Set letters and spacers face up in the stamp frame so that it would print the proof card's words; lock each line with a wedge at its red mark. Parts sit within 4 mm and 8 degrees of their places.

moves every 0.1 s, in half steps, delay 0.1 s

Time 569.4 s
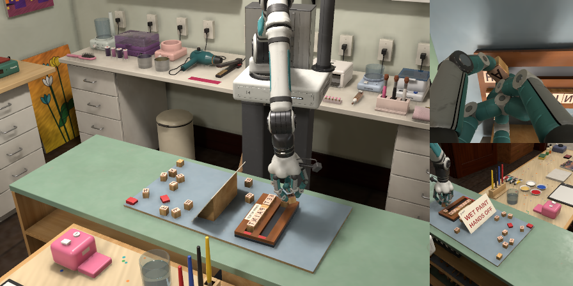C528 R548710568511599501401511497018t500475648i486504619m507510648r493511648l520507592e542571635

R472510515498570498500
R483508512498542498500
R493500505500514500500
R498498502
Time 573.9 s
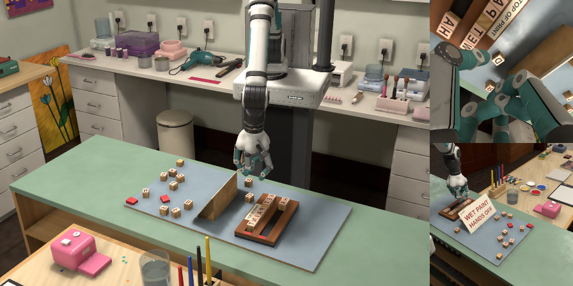C528 R517694578496600503426495567030t500464646i486504619m509513647r491513648l520507591e535560648

R372494535498538500500
R372500535500538500500
R372506535500538500500
R372510535498538502500
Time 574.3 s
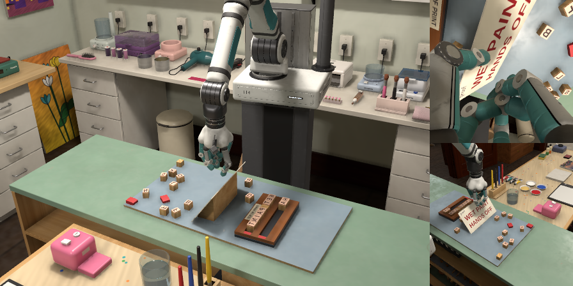C528 R490693585499600503448497585030t500464646i486504619m509513647r491513648l520507591e523560651

R374514535498536502500
R374518535498534500500
R374522535498534500500
R376528534498532502500
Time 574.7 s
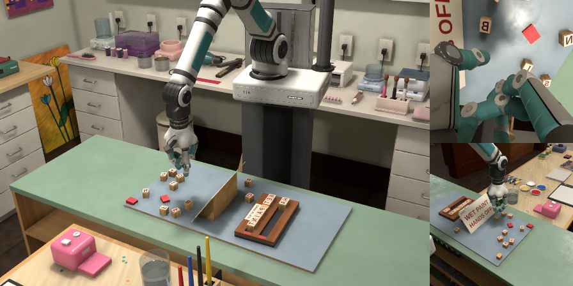C528 R463697592500600502472499596030t500464646i486504619m509513647r491513648l520507591e510565652

R380536532498528502500
R392552529498524502500
R409564525498520502500
R442564516500514502500
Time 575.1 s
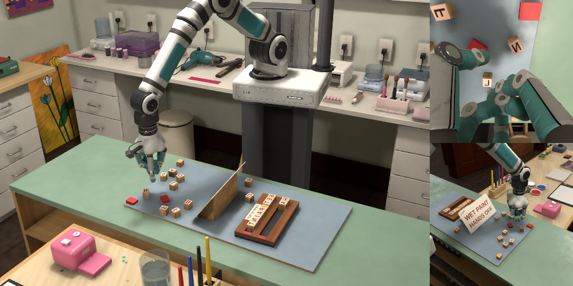C528 R439706599501600500492500600030t500464646i486504619m509513647r491513648l520507591e496575652

R473554507500508502500
R494530503
hold
hold
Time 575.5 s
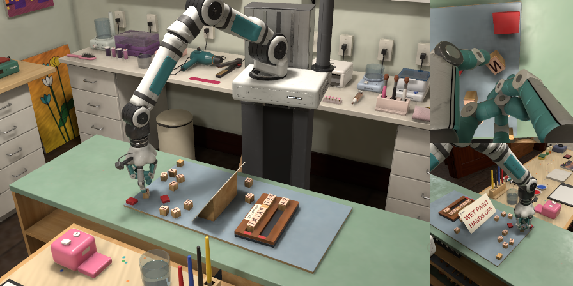C528 R433716600500600500498500600030t500464646i486504619m509513647r491513648l520507591e488584650

hold
hold
R502498500
R504498500
R504498498
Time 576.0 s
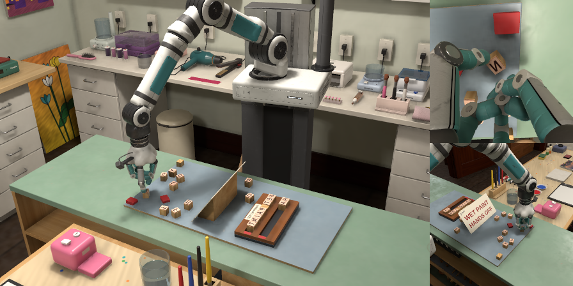C528 R433716600500600500497500600030t500464646i486504619m509513647r491513648l520507591e489583650

hold
hold
hold
R502508502
R504518502500502500500
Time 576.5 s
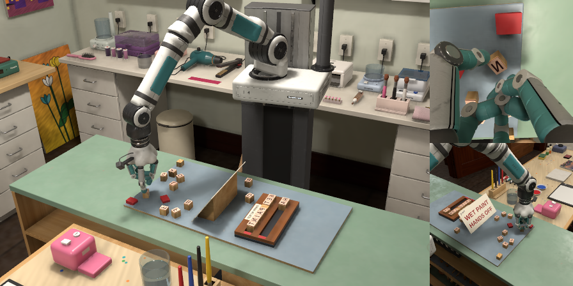C528 R433716600500600500497500600030t500464646i486504619m509513647r491513648l520507591e489583650

R504522502
R502518502
hold
R500500502
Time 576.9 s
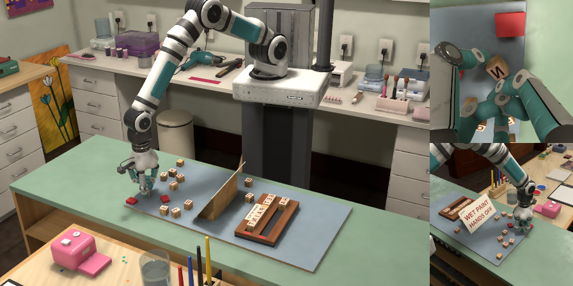C528 R434720600500600500498500600030t500464646i486504619m509513647r491513648l520507591e488586649

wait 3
Rt500502502m498498500r502498500
hold
Rt500502502r502498500
Rt500505500m499498500r502497499
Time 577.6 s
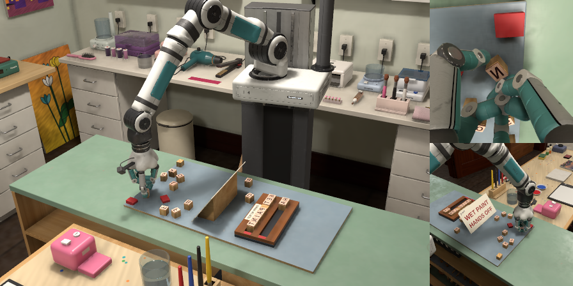C528 R434720600500600500498500600026t500465648i486504619m508511647r492512648l520507591e488586649

Rt500506499m499498499r502496498
Rt500507499m499498500r503496498
Rt500506499m498498500r503496498
Rt500508498m498498500
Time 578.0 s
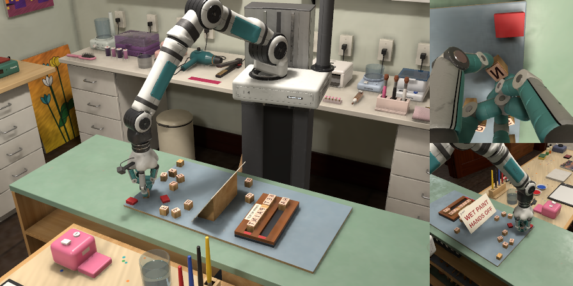C528 R434720600500600500498500600019t500471648i486504619m508510647r493509647l520507591e488586649

Rt500509497m497497499r503496498
Rt500509497m497496498
Rt500509497m496495497r504495497
Rt500509497
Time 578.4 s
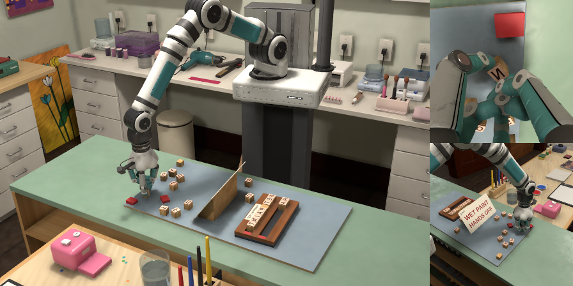C528 R434720600500600500498500600018t500474647i486504619m507510648r493510648l520507591e488586649

hold
Rt500508497m497495497r503495497
hold
R500500504
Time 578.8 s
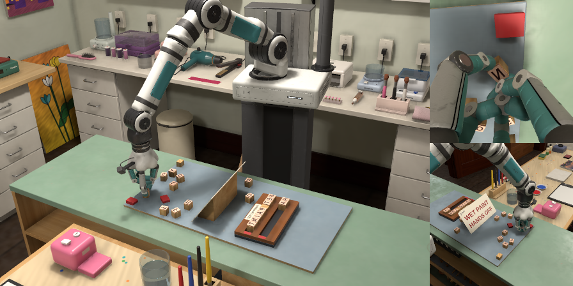C528 R434720600500600500498500600017t500474648i486504619m507510648r493510648l520507591e488586649

hold
hold
hold
R502474502
R504446500
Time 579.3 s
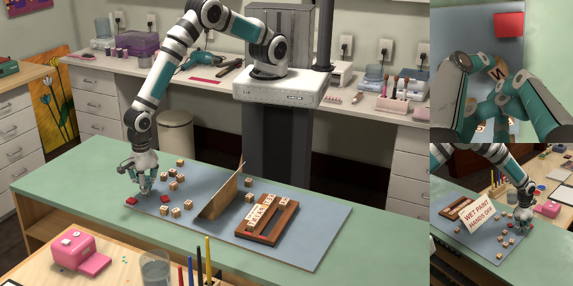C528 R433720600500600500498500600017t500474648i486504619m507510648r493510648l520507591e487586649

R523420494498494502500
R550414487498488500500
R581420474498480500500
R606436467498474500500
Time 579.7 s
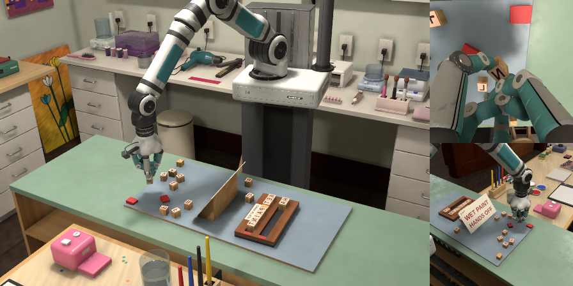C528 R443702597500600499490501599017t500474648i486504619m507510648r493510648l520507591e498573653

R620452464498470498500
R624462464496466498500
R624470463496464498500
R624472463496464498500
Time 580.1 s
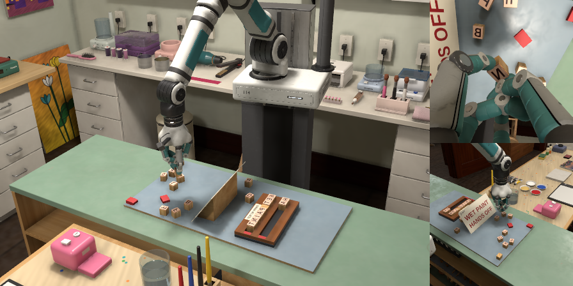C528 R466694590500600497469503595017t500474648i486504618m507510648r493510648l520507591e509565653

R626478463496462496500
R626482463494462495500
R625486461494462495500
R625488461496460496500
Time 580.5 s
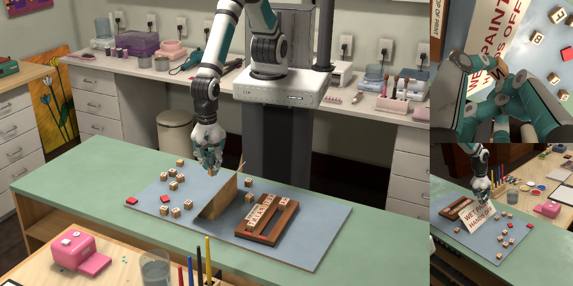C528 R493690582503600494445506583017t500474648i486504618m507510648r493510648l520507591e521559654

R625496461496460496500
R626506463496460496500
R622522462496462496500
R616540464497466494500
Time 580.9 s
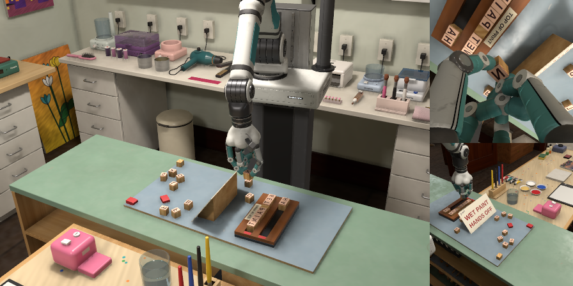C528 R520690573507600494423509563017t500474648i486504618m507510648r493510648l520507591e531559651

R596564470499472494500
R573582477498476496500
R541580488498486498500
R516564498496494498500
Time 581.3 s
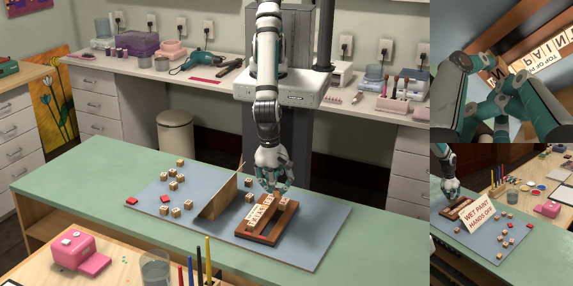C528 R539705567510599495412512546017t500474648i486504618m507510648r493510648l520507591e538566640

R502534502
hold
R498498502500500500500
hold
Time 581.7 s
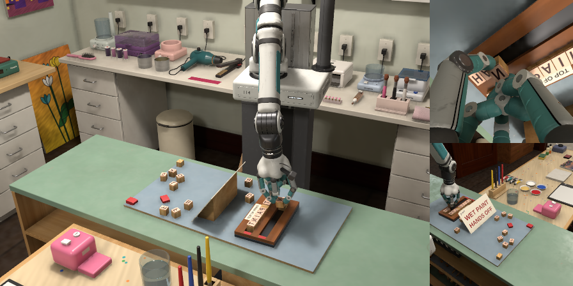C528 R540711567511599494412513545017t500474648i486504618m507510648r493510648l520507591e538571635

R500498502
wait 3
R498496502
hold
hold
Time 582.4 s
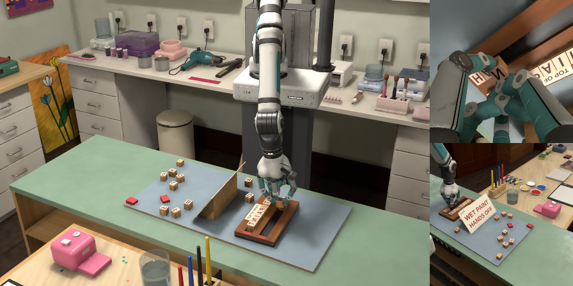C528 R540711566511599494412513545017t500474648i486504618m507510648r493510648l520507591e538571635

hold
R498508504498498496500
R497518506497498494500
R497522506
R498516504498500498500
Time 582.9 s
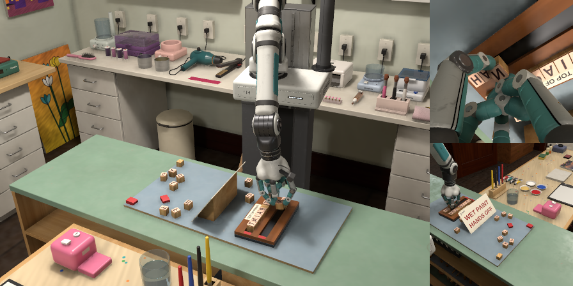C528 R540714567514599493412515544017t500474648i486504618m507510648r493510648l520507591e537572635

R496506504
R493502505500500502500
R500502504505500511500
R506502503510500519500
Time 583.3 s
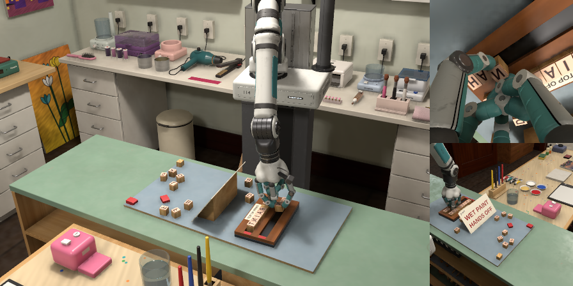C528 R539716567513599493412515544017t500474648i486504618m507510648r493510648l520507591e537573634

R510506501514500524500
R508508501512500523500
R506506503507500515500
R503500506503500506500
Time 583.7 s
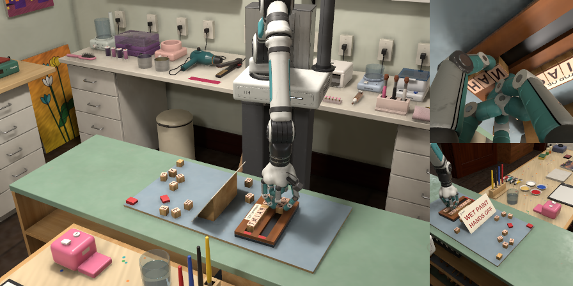C528 R541717567498600502411497545017t500474648i486504618m507510648r493510648l520507591e542575631

hold
hold
hold
hold
Rt500495500m502502500r498502500
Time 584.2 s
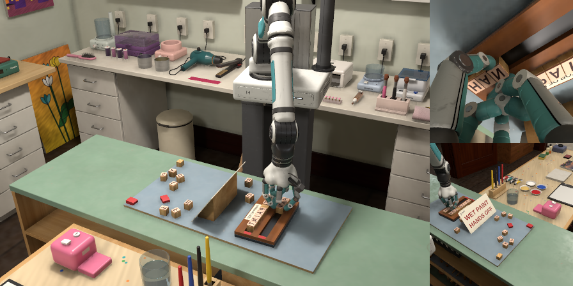C528 R541718567496600503411495545017t500474648i486504618m507510648r494510648l520507591e543576631

hold
hold
Rt500495500m501502500r498502500
Rt500495500
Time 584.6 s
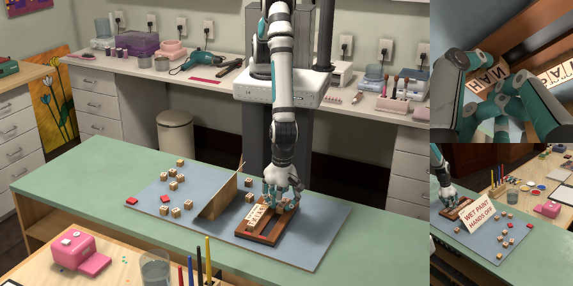C528 R541718568496600503411495545024t500469648i486504618m509512648r492512647l520507591e543576631

Rt500495500
Rt500495500
Rt500497499r500500499
hold
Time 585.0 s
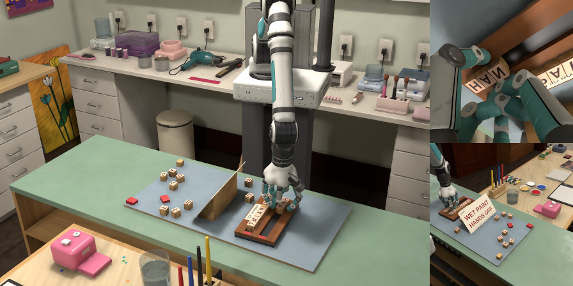C528 R541718568496600503411495545030t500463648i486504618m509513648r491513647l520507591e544576631

Rt500501499
Rt500502498
Rt500502499
R498494502500496500500t500501500
R496474504502478498500t500499500
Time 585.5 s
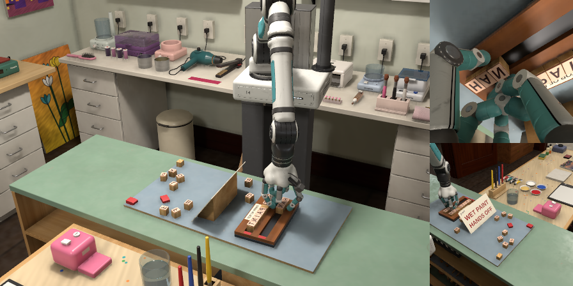C528 R541718568496600503411495544029t500464646i486504618m509513648r491512646l520507591e544576631

R491452507504458496500t500499500
R476444520508434497500t500499500
R459452532512416497500
R448478539514408497500
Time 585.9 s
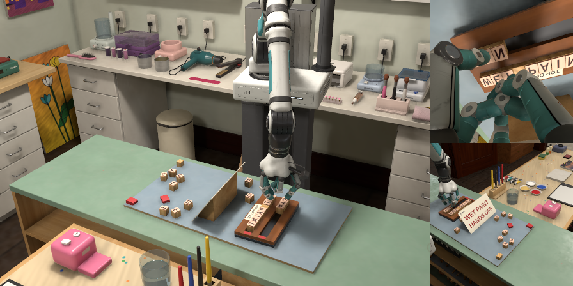C528 R537709570496600506400496509029t500463646i486504618m509513648r491513646l520507591e542571635

R444504540516408500500
R441524544516408502500
R441532544516412504500
R450534537512430505500
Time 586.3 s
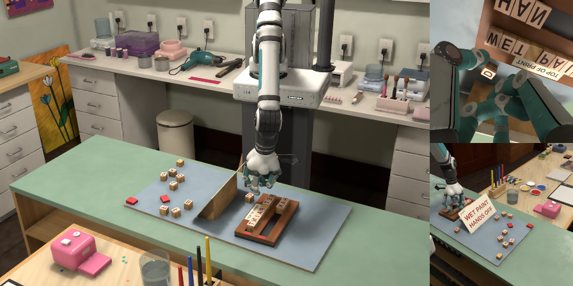C528 R525710579490599513417499444030t500463646i486504618m509513648r491513646l520507591e538570636

R465532529506454505500
R482520514502478502500
R493508507
hold
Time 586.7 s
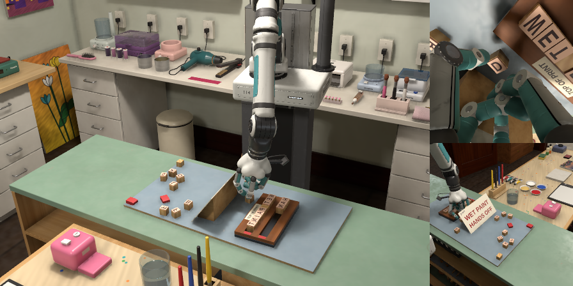C528 R519716583484598513437500423030t500463646i486504618m509513648r491513646l520507591e536572635

hold
R498508504
R496518504
R496520504
R498516504
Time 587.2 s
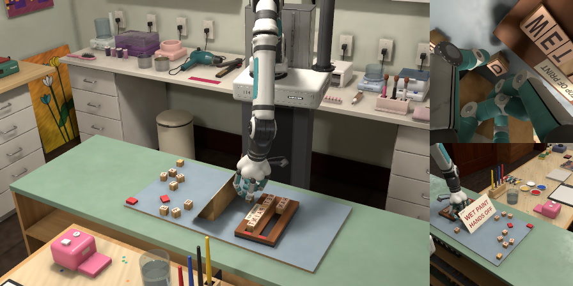C528 R519718584484598513436500423030t500463646i486504618m509513648r491513646l520507591e536573633

hold
R498500504
hold
hold
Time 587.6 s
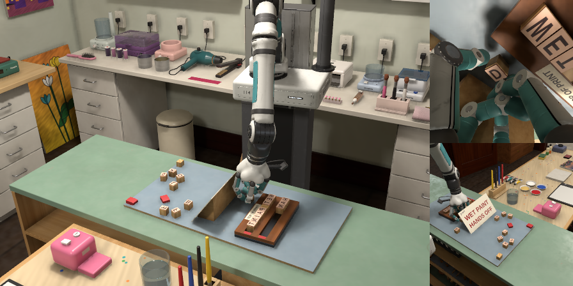C528 R518721584484598513436500423030t500463646i486504618m509513648r491513646l520507591e535575632

Rt500502502m498498500r502498500
hold
Rt500502502
Rt500505500m498497499r501498500
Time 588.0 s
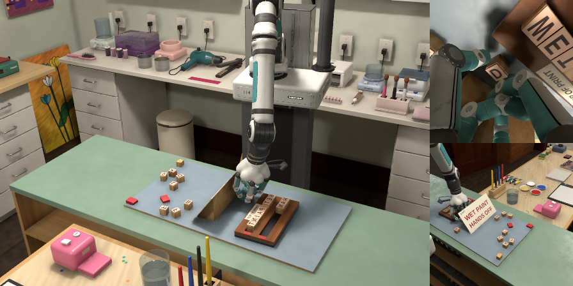C528 R518721584484598513436500423026t500465648i486504618m508512648r492511646l520507591e535574632

Rt500506500m498496499r501498500
Rt500507499m498496498r501498500
Rt500507499m497496498r502498500
Rt500509497m497496498r502497499
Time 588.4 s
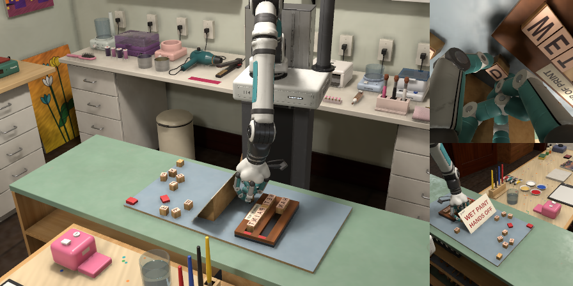C528 R518720584484598513436500423019t500471648i486504618m507509647r493509647l520507591e535574632

Rt500509497m496496498r503497499
Rt500509497m496496497r504496498
Rt500509497
hold
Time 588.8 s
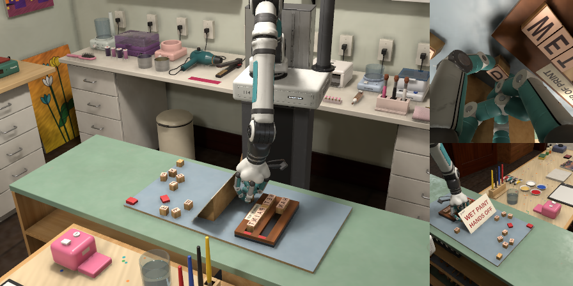C528 R518720584484598513436500423017t500474648i486504618m506509648r493510648l520507591e535574632

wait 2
R500500502
hold
R498500502
R498500502
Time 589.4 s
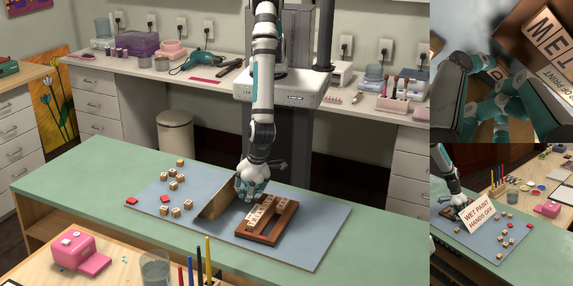C528 R518721584484598513436500423017t500474648i486504618m506510647r493510648l520507591e535575632

hold
hold
R505478494500512500500
R514458485502530498500
R525452470503558494500
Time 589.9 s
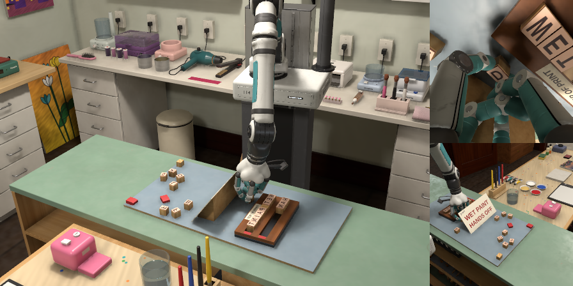C528 R519719583484598514434500425017t500474648i486504618m506510647r493510648l520507591e536574633

R535460457505584492500
R539472450505594490500
R541482450503596490500
R541488450499596490500
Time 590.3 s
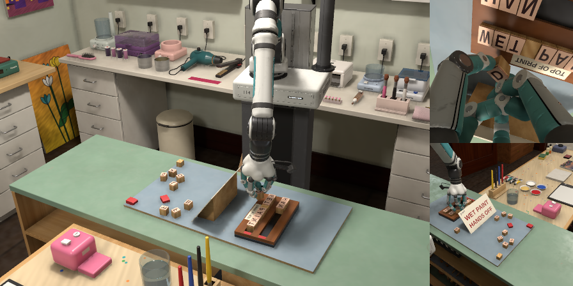C528 R526711575499598522405505470017t500474648i486504618m506510647r493510648l520507591e535576631

R541492450497592492500
R537502458497574492500
R530512467499550494500
R516510482498526496500
